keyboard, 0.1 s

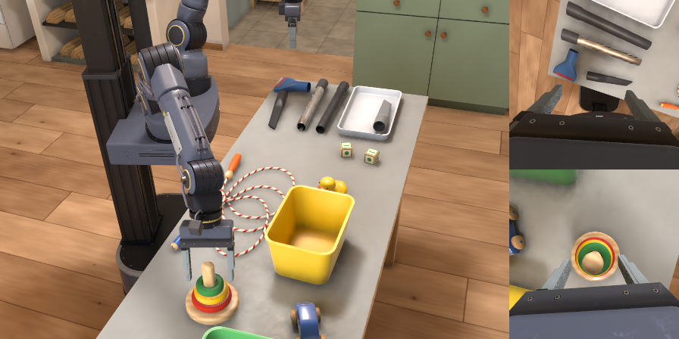R -144 932 894, -1 94 -35, -100 1 5, 82. L 87 770 1770, 0 100 0, -9 0 -100, 110. Base. Camera 1778, -3 59 81, 100 5 0

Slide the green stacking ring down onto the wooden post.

R> d1 r17 w10
